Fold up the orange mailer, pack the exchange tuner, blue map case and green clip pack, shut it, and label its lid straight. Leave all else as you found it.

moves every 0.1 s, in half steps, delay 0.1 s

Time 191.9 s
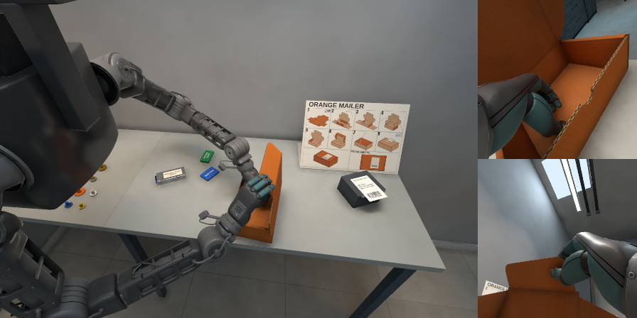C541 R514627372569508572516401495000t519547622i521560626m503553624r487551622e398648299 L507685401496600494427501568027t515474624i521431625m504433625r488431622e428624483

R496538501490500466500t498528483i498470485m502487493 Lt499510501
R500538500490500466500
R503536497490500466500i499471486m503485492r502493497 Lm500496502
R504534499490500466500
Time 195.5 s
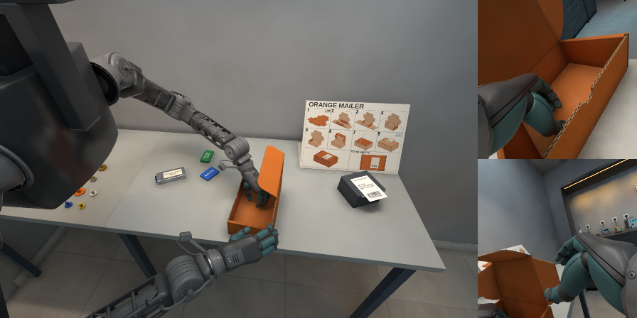C541 R508642342541546579589460477057t515511624i521583625m504583625r488583622e389635264 L507685402497600494427502568025t516472624i521431625m504431625r488431622e428624484

R510524472509500536500
R507522475507500534500 Lt500501500m500500501
R505514482505500523500 Lt499502500
Lt499503500
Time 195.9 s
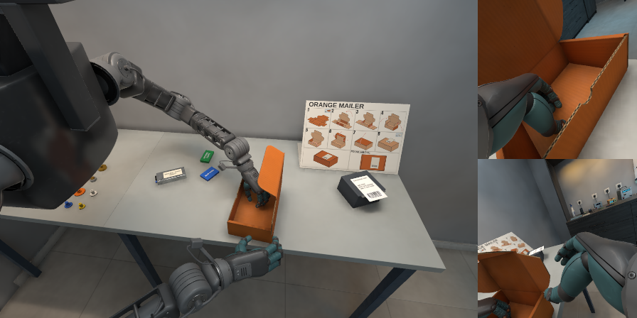C541 R510646337530549582595482476057t515511624i521583625m504583625r488583622e395628256 L508685401497600494427502568025t516472623i521431625m504432625r488431622e428624484

Lt499503501
Lt499504501
Lm501500502
Lt499505501
R518510499505500506500 Lt498506502
R558524495515500513500 Lm500499502
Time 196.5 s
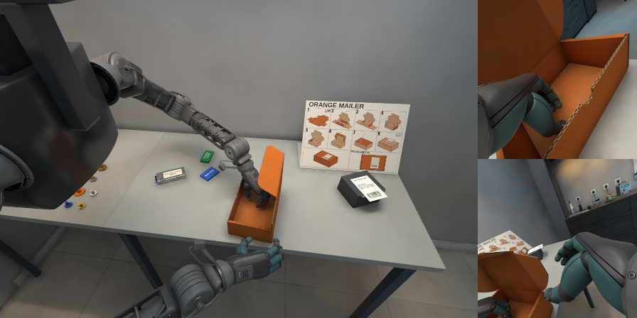C541 R510647337530549582595483476057t515511624i521583625m504583625r488583622e397628256 L508685402497600494427502568026t516472624i521431625m504432625r488431622e428624483

R588532495521498516500 Lt498507501
R592532499523498516500
R570526514518500513500 Lt497508501
R529514546 Lm500498501
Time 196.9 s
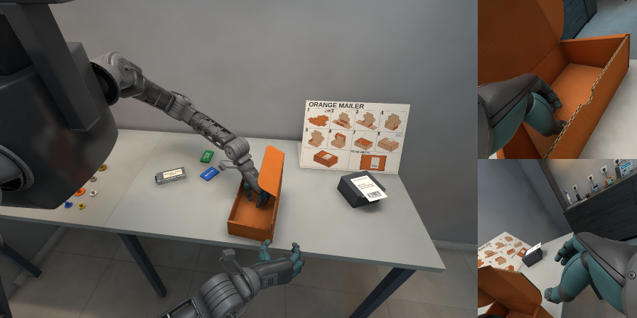C541 R527652337524539589597497475057t515511624i521583625m504583625r488583622e418620255 L508685401497600494427502568026t516474624i521431625m504433625r488431622e428624483

R485506563503500503500 Lt497507501m500497501
R453506549 Lt497507501m500496501
R444504533 Lt497508501
R446502539t500499500
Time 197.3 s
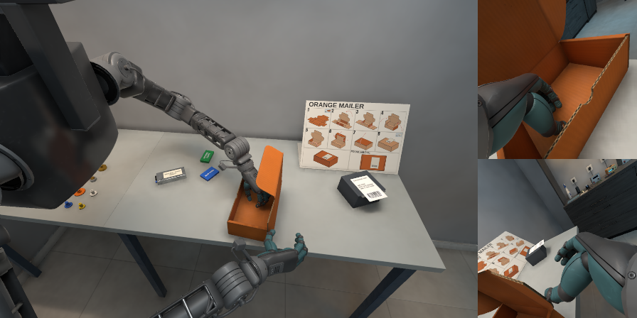C541 R526653347523537590597500475056t515512624i521583625m504583625r488583622e414628262 L508685402497600495427501568027t515474624i521431625m504431625r488431622e428624483

R457500554t501497501 Lt498508501
R471500563
R488500566t501494501 Lm500496502
R506500568t502494500 Lt500505501
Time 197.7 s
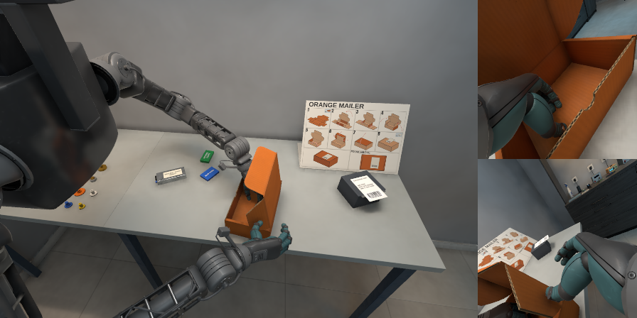C541 R518653357523537590597500475054t513514624i521583625m504583625r488583622e406638273 L507685402496600495426500568031t513478625i521431625m504432625r488431622e428624483

R517502563t503494500 Lt501503501
R524500549t503496500 Lt501502501m500496502
R520500528
R505500506 Lt501501500m499496501
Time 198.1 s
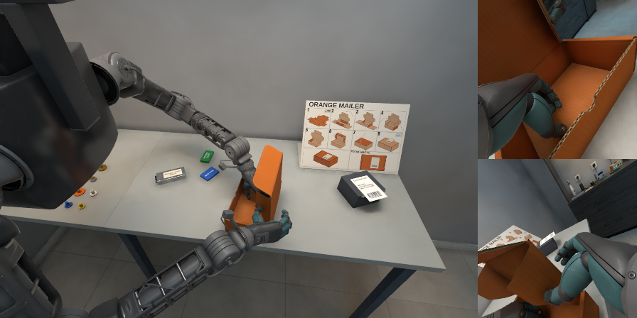C541 R522653368523537590597500475061t515507624i521583625m504583625r488583622e411640282 L507685402496600495427500568032t513478625i521431625m504432625r488431622e428624483

R485500481t502502500 Lt502501500m499495501
R471502456e476490454 Lt502500500
R473502435t502504500
R485502419 Lt502500500
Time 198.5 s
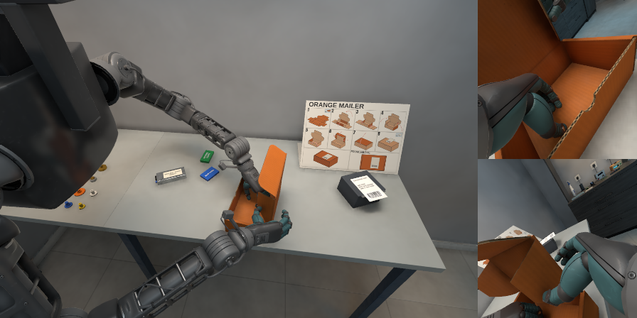C541 R520653365523537590597500475061t516507624i521583625m504583625r488583622e408640278 L507685402496600495427500568031t514477624i521431625m504430625r488431622e428624483

R496500428t500503500 Lt503500500m500497502
R499500460t498501500 Lt503499500
R499500490 Lm500497502
Lt503497501m500497502
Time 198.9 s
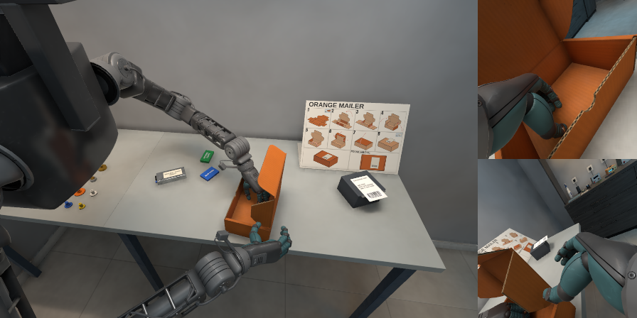C541 R518653352523537590597500475058t516510624i521583625m504583625r488583622e406634266 L507685402496600495427500568032t514478624i521431625m504431625r488431622e428624484

hold
Lt503497500
R473500498492498500500 L493498498500502503500t504497500m500498502
R429498497479494501500 L496460496499508501500t504496500
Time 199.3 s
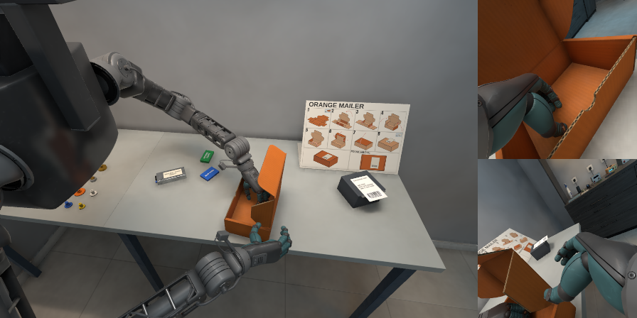C541 R516653352523539589597499476058t515510624i521583625m504583625r488583622e405634265 L507685402495600496427500569030t516476625i521431625m504429626r488431622e428624484

R395498496469492499500 L496422496499512501500t500498500
R388496500465490497500 L493402504500510500500t498500500m500502499
R396496512466484496500t500488500i500512500m500512500r500512500 L480406513500506500500t498512500i500489500m500492498r500489500
R406502527472478493500t500484500i500516500m500516500r500515500 L465414524501502499500t498524500i500477500m500480498r500477500
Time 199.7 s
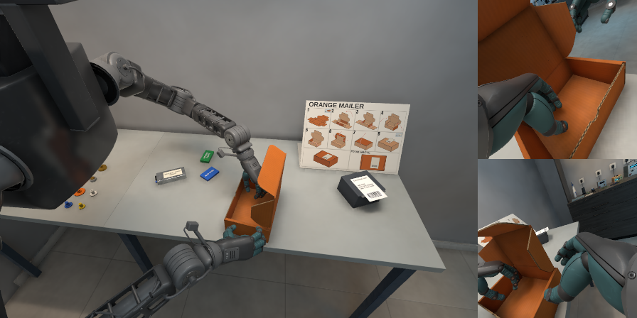C541 R497653351519557580598494482058t515510624i521583625m504584625r488584622e393634262 L506669402495600496432500573029t516474625i521431625m504429627r488430622e430619487

R415508543475472491500t500487500m500513500r500513500e490484477 L459432544504500496500t499523500i500479500
R421510554479470489500e505488485 L459452568507496493500m500487499r500487500
R433508557479468489500e514492492 L469472561507496493500m500495500
R441510554479468489500e523496498 L483488532
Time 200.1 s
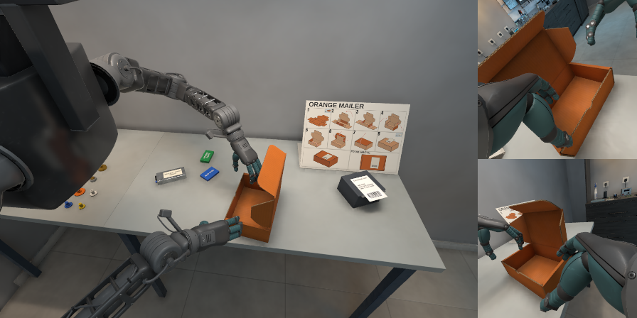C541 R477655362507571570599485506089t515495624i521599625m504598625r488599622e390631258 L497656414499600500431500572075t515499625i521408626m504408625r487407622e423604501

R454508551481468488500
R466510545482468489500 Li500499500
R471508546481468491500
R478510544481468491500 L501502501
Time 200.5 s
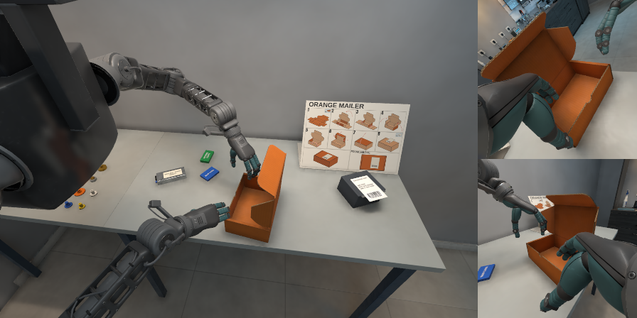C541 R468657372498580560593480531089t515495624i521599625m504599625r488599622e398631259 L496656415500600500431500572077t515499625i521408626m504407625r487407622e422603502

R483510543481468488500
R486508540481468488500
R487508542482468489500
R489508541481468491500
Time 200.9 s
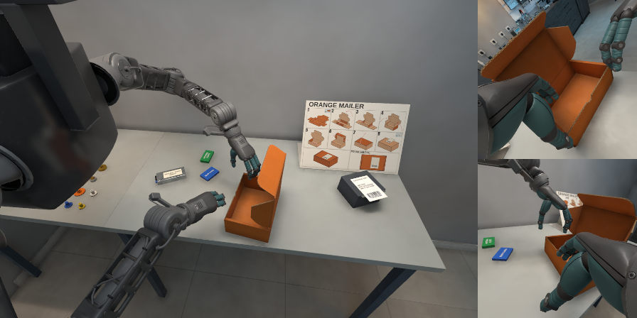C541 R465660381492588546581478554089t515495624i521599625m504599625r488599622e410630263 L497656415500600500431500572077t515499625i521407626m504407625r487407622e422603502

R489508541481468488500
R489510541481470488500
R489510541481470488500
R489510541479468489500
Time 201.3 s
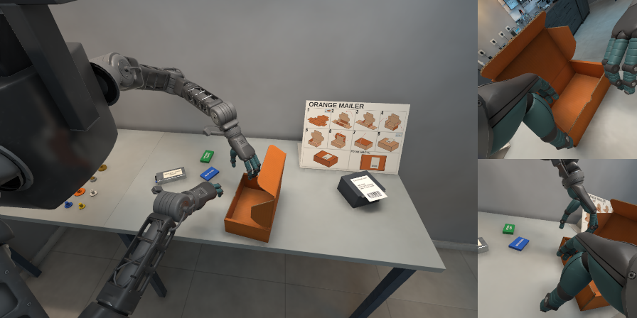C541 R463662388491594533567481572089t515495624i521599625m504599625r488599622e419630268 L497656415500600500431500572077t515499625i521407626m504407625r487407622e422603502

R489510541481468491500
R487508542482468489500
R487508542481470488500
R489510541481470488500
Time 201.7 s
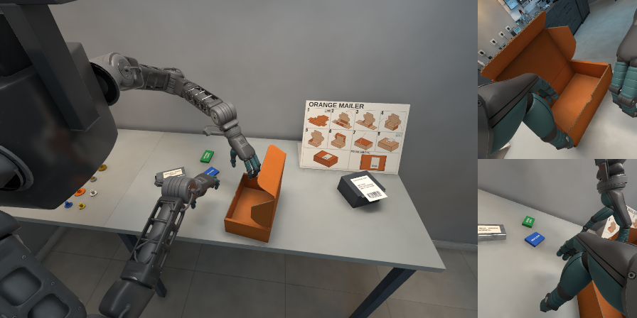C541 R461664396493598517547488588089t515495624i521599625m504599625r488599622e430628277 L497656415500600500431500572077t515499625i521407626m504407625r487407622e422603502

R489510541481470488500
R487510542481468488500
R489508532485476492500
R495504515492488497500 L500500500
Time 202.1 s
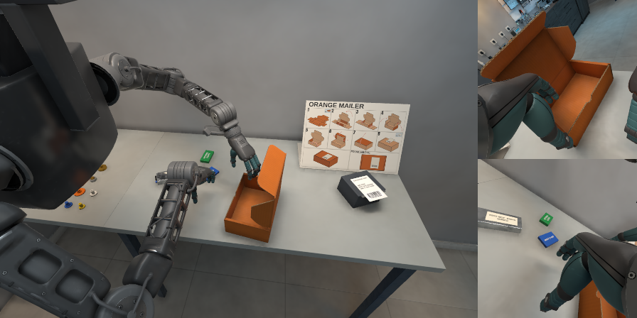C541 R458666405500600501524499597089t515495624i521599625m504599625r488599622e442625291 L497656415500600500431500572077t515499625i521407626m504407625r487407622e422603502

hold
hold
hold
hold
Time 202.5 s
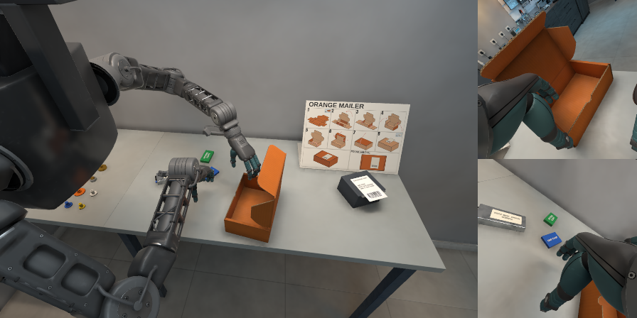C541 R458667405500600500523500597089t515495624i521599625m504599625r488599622e442625292 L497656415500600500431500572077t515499625i521407626m504407625r487407622e422603502

hold
R503498500 L503500503
hold
hold
hold
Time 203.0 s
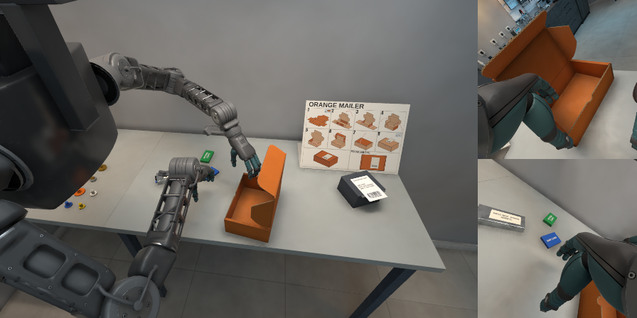C541 R458666405500600500523500597089t515495624i521599625m504599625r488599622e442625292 L497656416500600500431500572077t515499625i521407626m504407625r487407622e422603502

B500500501
B499500507
B497500520
B494500535
L499500501 B492501548
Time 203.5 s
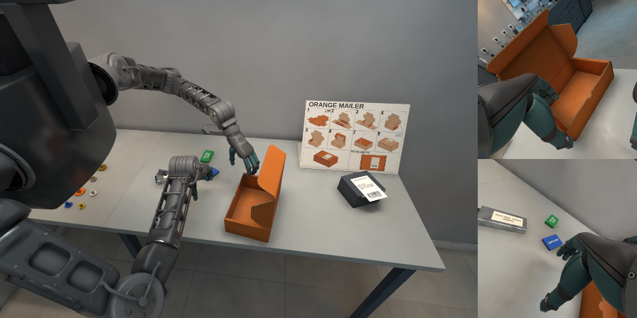C541 R456666407500600500519500598089t515495624i521599625m504599625r488599622e444625293 L495656420500600500428500569077t515499625i521407626m504407625r487407622e419603503

B491501559
B490501568
B488502574
B488503575
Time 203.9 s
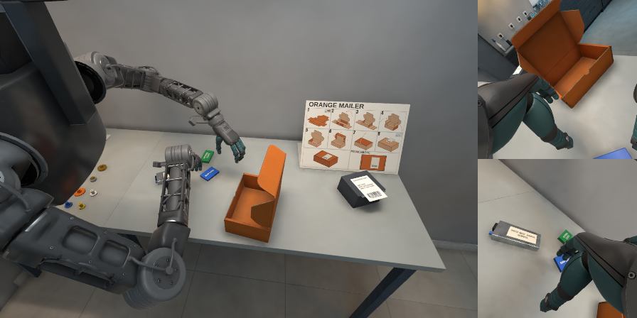C541 R443666423500600500499500600089t515495624i521599625m504599625r488599622e454625309 L478656443500600500415500553077t515499625i521407626m504407625r487407622e384603508

B488504574
B489504570
B491504564
B493503554
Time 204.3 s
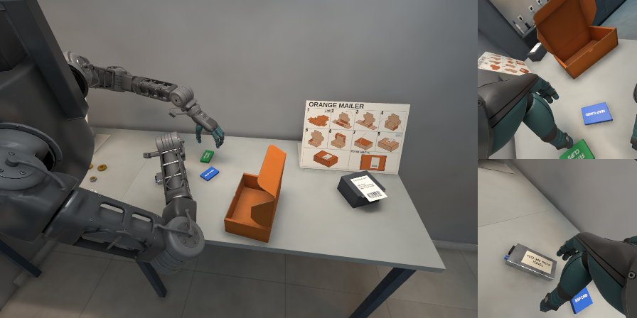C541 R428666435500600500480500598089t515495624i521599625m504599625r488599622e460625323 L458656461500600500407500537077t515499625i521407626m504407625r487407622e358603508

B494503542
B496503528
B498501513
hold
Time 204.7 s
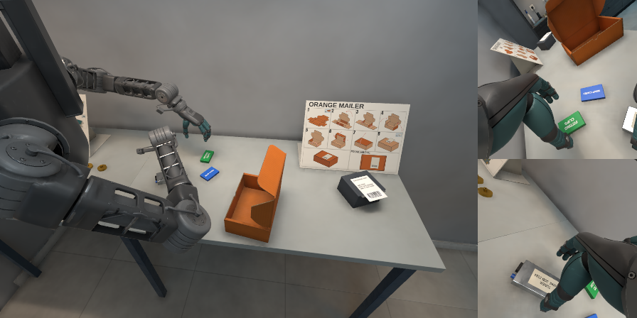C541 R418666441500600500469500595089t515495624i521599625m504599625r488599622e463625335 L445656470500600500403500526077t515499625i521407626m504407625r487407622e338603506

hold
hold
hold
hold
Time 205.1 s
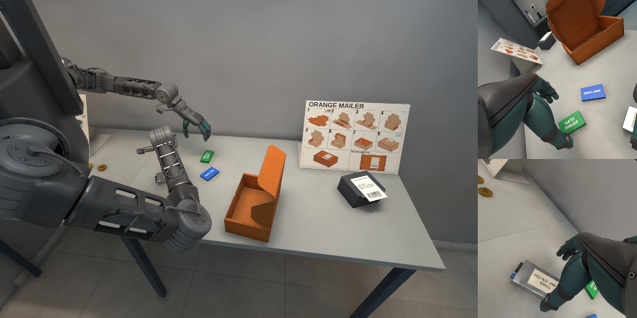C541 R418666441500600500470500595089t515495624i521599625m504599625r488599622e463625335 L446656470500600500403500526077t515499625i521407626m504407625r487407622e337603505

hold
hold
L518522508
L535546514
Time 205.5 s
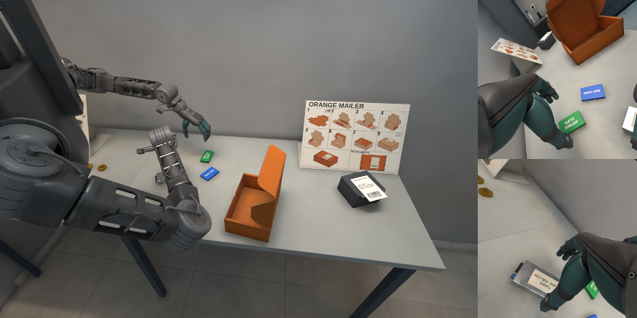C541 R418666441500600500470500595089t515495624i521599625m504599625r488599622e463625335 L447657470500600500403500526077t515499625i521407626m504407625r487407622e338605505

R504502499500498500500 L545556516500498500500
L540552517
L526532511
L510512505
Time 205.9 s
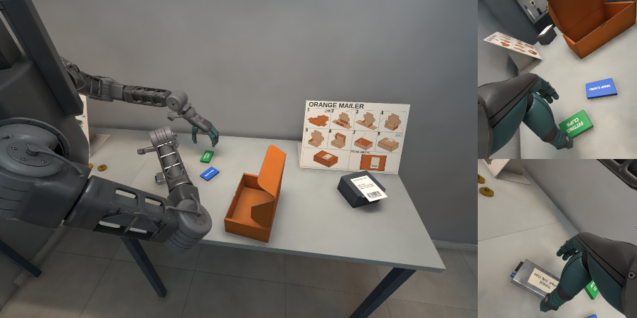C541 R419667440500600500469500595089t515495624i521599625m504599625r488599622e463624335 L455667473499600500403499525077t515499625i521407626m504407625r487407622e344612502

hold
hold
R501530499500496500500 L496530496
R504560499500490500500 L493560493500498500500
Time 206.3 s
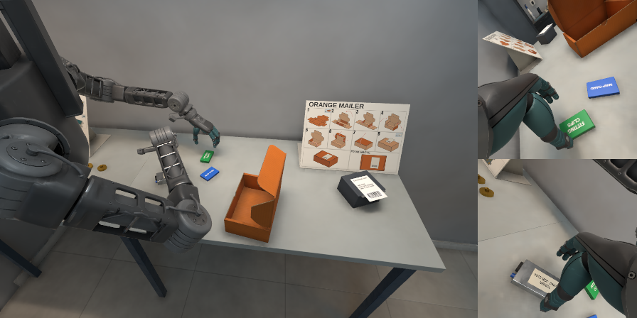C541 R419668441500600500468500595089t515495624i521599625m504599625r488599622e463625335 L455669473500600500403500525077t515499625i521407626m504407625r487407622e345613501

R503568494 L492568491500498500500
R503554497500496500500 L496554496
R501546501 L500544500
R500540500 L500540500
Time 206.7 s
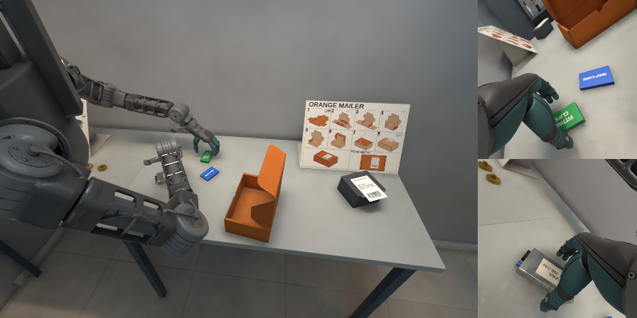C541 R419681440500600499464501593089t515495624i521599625m504599625r488599622e460627334 L454682472500600500403500524077t515499625i521407626m504407625r487407622e344617498

R499524499 L499526499
hold
R501500501
Rt500505500i500495500m500495500r500496500 L501498501t500497500i500504500m500505500r500504500
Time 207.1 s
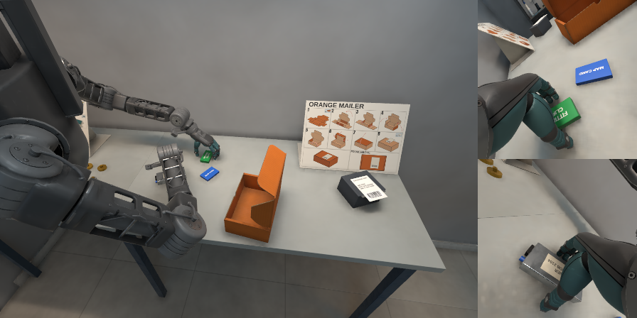C541 R419684440500600500464500593089t515495624i521599625m504599625r488599622e460628334 L454685472500600500403500524077t515499625i521407626m504407625r487407622e345619497

hold
Ri500495500m500495500r500496500 Li500504500m500505500
Rt500504500i500495500m500495500r500496500 Lt500497500i500504500m500505500r500504500
Rt500504500i500495500m500495500r500496500 Li500504500m500505500r500504500
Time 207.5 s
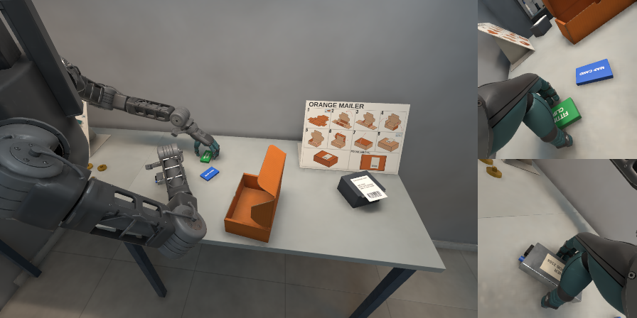C541 R419684440500600500464500593077t515501625i521592625m504592625r488594622e460628334 L454685472500600500403500524068t515496625i521412626m504413625r488412622e345619497

Rt500504500i500495500m500495500r500495500 Lt500497500i500504500m500505500r500504500
Rt500504500i500495500m500495500r500495500 Lt500497500i500504500m500505500r500504500
Rt500504500i500495500m500495500r500495500 Li500504500m500505500r500505500
Rt500504500i500495500m500495500r500495500 Lt500497500i500504500m500505500r500505500
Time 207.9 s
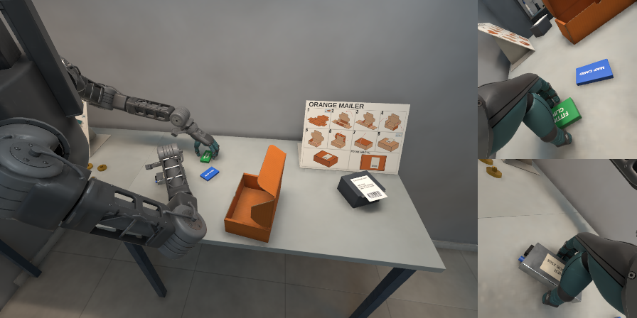C541 R419684440500600500464500593067t515505625i521586625m504587625r488589622e460628334 L454685472500600500403500524060t515493625i521417626m504419625r488416622e345619497

Rt500504500i500495500m500495500r500495500 Lt500497500i500505500m500505500r500505500
Rt500504500i500501500m500495500r500495500 Lt500497500i500505500m500505500r500505500
Rt500504500i500502500m500495500r500495500 Lt500497500i500505500m500505500r500505500
Rt500504500m500499500r500495500 Lt500496500i500506500m500505500r500506500
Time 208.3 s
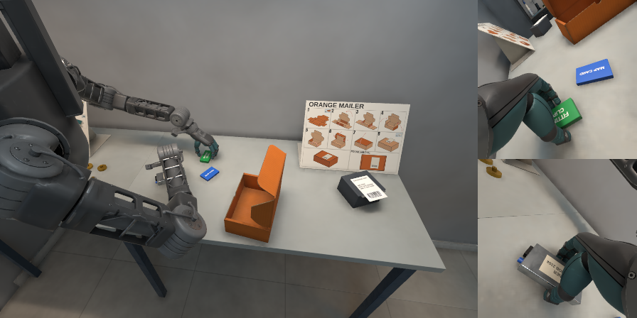C541 R419684440500600500464500593058t515510625i521584625m504581625r488582622e459628334 L454685472500600500403500524051t515490625i521423626m504425625r488423622e345619497

Rt500504500m500501500r500495500 Lt500496500i500506500m500505500r500506500
Rt500499500m500499500r500497500 Lt500496500i500506500m500505500r500506500
Rt500509499i500494500m500496499 Lt500495500i500506500m500505500r500506500
Rt501519498i499489500m500493499r500497499 Lt500499500i500506500m500500499r500506500
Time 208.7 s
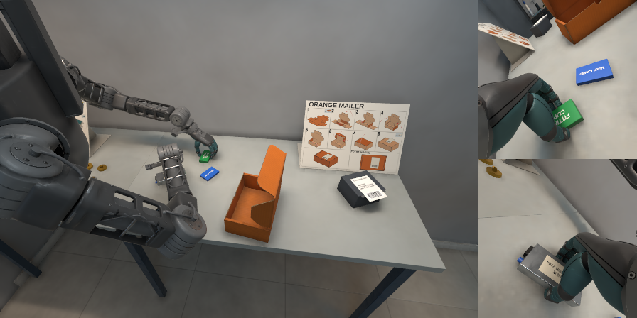C541 R419684440500600500464500593057t515511625i521585625m504580625r488578622e460628334 L454685472500600500403500524042t515487625i521430626m504430626r488430622e345619497

Rt501527495i499485498m500492498r500496499 Lt500494499i500503499m500502499r500506499
Rt501524495m500492498r500495499 Lt501483498i500507498m500504499r500503499
Rt501526495i500486498m500489498 Lt501472494i500512496m500507498r500504499
Lt501471494i499514496m500507498
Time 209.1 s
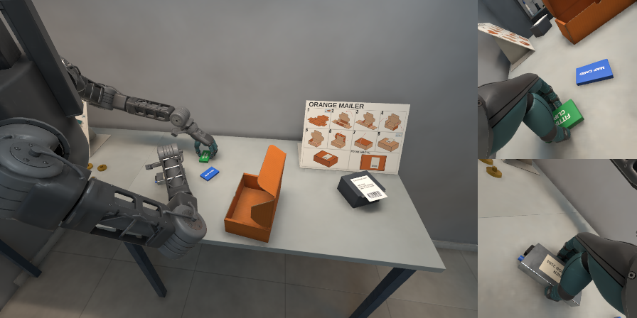C541 R419684440500600500464500593051t516514624i521581625m504579625r487578621e460628334 L454685472500600500403500524039t516486625i521431625m504432625r487433622e345619497

Rt500526495 Lt501470493i499516495m500509497
hold
Lt500471493r501505498
hold
R500496500 L500496500
R500478500 L500478500r500503499
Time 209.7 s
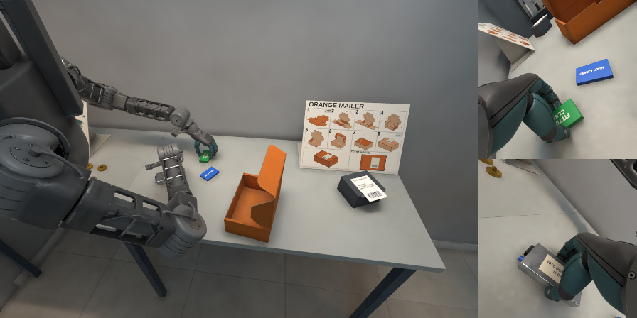C541 R419684440500600499464501593051t516514624i521580625m504579625r487578621e460628334 L454685472500600500403500524038t516485625i520432625m503432625r488434622e345618497

R501454501 L500454500
R504426502501504501500 L498426507
R507412496501512501500 L491410517
R515430489500522500500t499527494 L470424541
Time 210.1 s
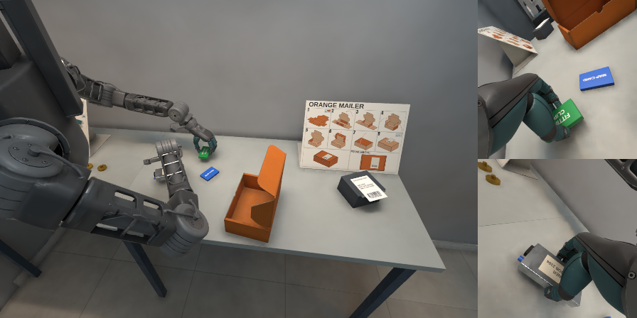C541 R420673440500600500466500594051t516514624i521580625m504579625r487578621e462625333 L454673473500600500403500524038t516485625i520431625m503432625r487433622e343613501

R520462484500532500500 L457452562
R523484481500536500500 L466478548
R525492480500538500500 Lt499471493m501509497
R529494478499538499500e492510477
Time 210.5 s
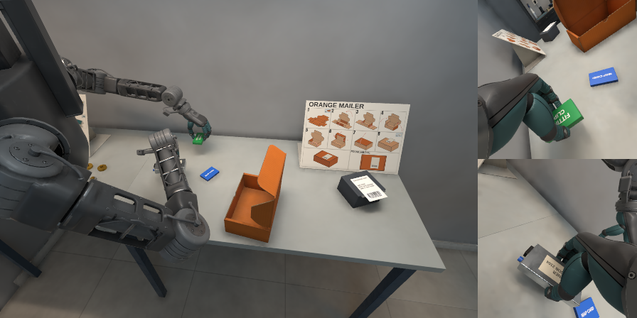C541 R423666437500600500485499599051t516514624i521580625m504579625r487578621e462627329 L447665482500600500403500524038t516485625i520431625m503432625r487433622e337603505

R526494481499536499500
R525494483500536500500
R525494483500538500500 L499500501
R525494480500538500500
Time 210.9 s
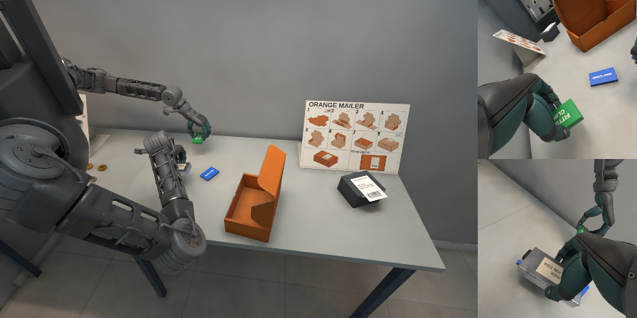C541 R430664432500600500516500599051t515514624i521580625m504579625r487578621e459630323 L447664482500600500403500524038t515485625i520432625m504432625r487433622e337603505

R526494481500536497500
R526494481499536499500
R525494483500538500500
R525494483500536500500
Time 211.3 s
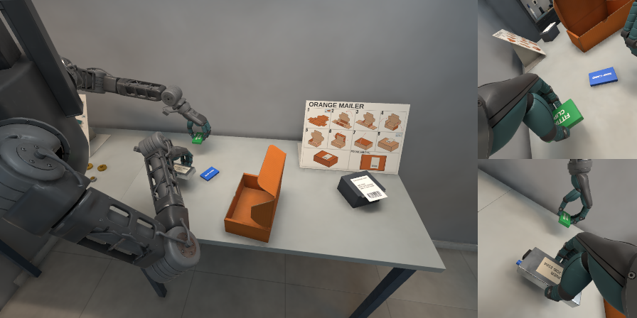C541 R434664428500600500539500592051t515514624i521580625m504579625r487578621e456632321 L447665482500600500403500524038t515485625i520432625m504432625r487433622e337603505

R525494483500536500500t499527495
R526494481499538499500 Lt498471493i500516496
R526494481499538499500e490506498
R528492480500536500500e493504498
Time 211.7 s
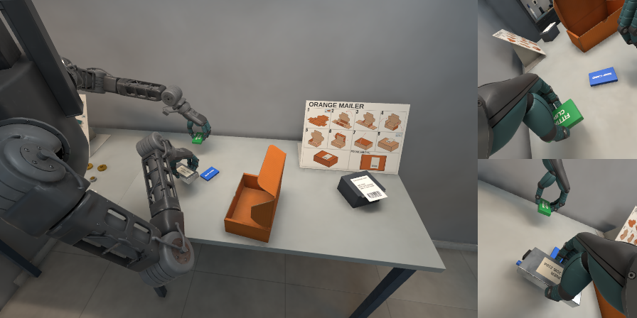C541 R440663424500600500565500576051t515514625i521580625m504579625r487578621e452635320 L447665482500600500403500524038t515485624i521432625m504432625r487433622e337603505

R530492480500536500500
R533494477500536500500
R538494479499538499500
R546494476499538499500 Lt501471494m500510497r501504499
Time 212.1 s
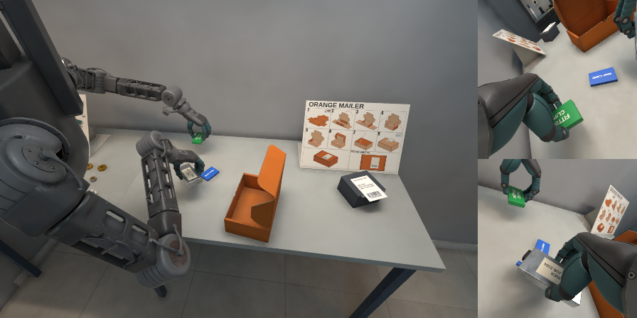C541 R446661420499600500581500559051t514514625i521580625m504579625r487578621e450636319 L447665482500600500403500524038t514485624i521432626m504432625r487432622e337603505

R555494474500536500500
R573494467500534500500
R589494464499534499500e516488479
R598494461499532499500e521486475
